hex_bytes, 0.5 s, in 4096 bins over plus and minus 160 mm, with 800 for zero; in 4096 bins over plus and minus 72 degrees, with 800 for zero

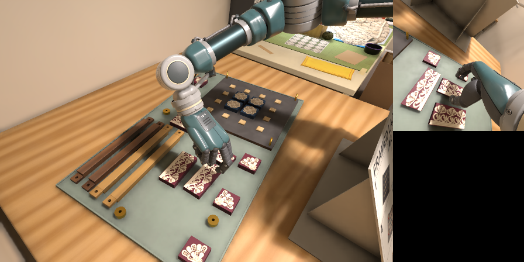R 47 449 408, -2 100 2, 76 3 -65, 52, tips 15 13 124, 24 80 125, 7 81 126, -10 40 66, -22 39 60. Base. Camera 522, 2 66 75, 100 -3 0

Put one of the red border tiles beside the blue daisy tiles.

7358558E97FD803798763800800800800800800800800800800800800800800800800800800
